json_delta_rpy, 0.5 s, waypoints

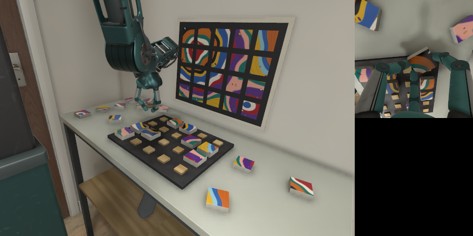R 371 193 912, 6 4 -100, 83 -56 3, 42, tips 0 -17 151, 46 27 154, -15 9 152. Base. Camera -110 -359 1194, 70 59 -41, 66 -75 6

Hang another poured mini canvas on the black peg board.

{"arm": {"position": {"x": 23.1, "y": -37.0, "z": -13.0}, "rotation": {"roll": -1.9, "pitch": 3.9, "yaw": -25.8}, "grip": 0.18, "thumb": {"thumb_x": 0.0, "thumb_y": 4.1, "thumb_z": -1.9}, "index": {"index_x": -13.4, "index_y": -8.2, "index_z": -1.4}, "middle": {"middle_x": 5.3, "middle_y": -2.9, "middle_z": -2.5}}}
